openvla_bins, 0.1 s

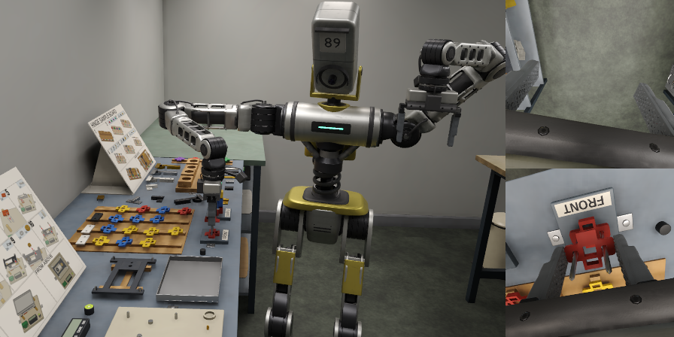R -118 143 1333, -4 96 29, 1 29 -96, 54. L 427 -73 1129, -4 96 29, 98 10 -19, 110. Base. Camera 595, 4 -96 -29

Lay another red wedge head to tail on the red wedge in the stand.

128 135 130 128 128 128 102 128 128 128 128 128 128 255 128 128 128
